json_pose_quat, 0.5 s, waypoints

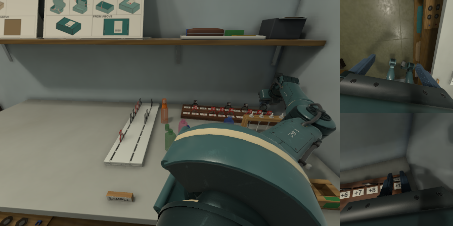R -123 -933 78, 10 -71 -70, -96 -24 11, 19. L 520 169 247, 0 0 -100, 0 -100 0, 110. Base. Head -67 29. Camera 65 -83 406, 34 -80 -49, -92 -39 0
{"right": {"position": [-0.123, -0.933, 0.078], "rotation": [0.277, 0.740, -0.550, 0.271], "gripper": 0.019}, "left": {"position": [0.520, 0.169, 0.247], "rotation": [0.000, 1.000, 0.001, 0.000], "gripper": 0.110}, "base": [0.000, 0.000, 0.000], "head": [-1.166, 0.509]}

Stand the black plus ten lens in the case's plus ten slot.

{"right": {"position": [-0.122, -0.936, 0.071], "gripper": 0.016}}
